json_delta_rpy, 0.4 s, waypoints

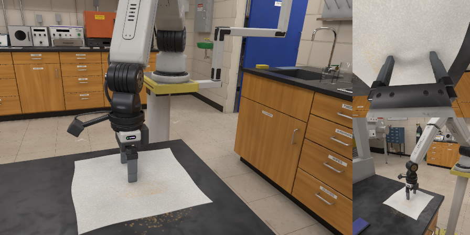R 473 -233 913, 0 0 -100, -100 1 0, 67. Camera 937 -325 1194, -87 37 -34, 38 92 4

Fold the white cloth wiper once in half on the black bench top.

{"arm": {"position": {"x": -63.8, "y": -14.9, "z": -3.0}, "rotation": {"roll": 0.0, "pitch": 0.0, "yaw": 0.4}, "grip": 1.00}}
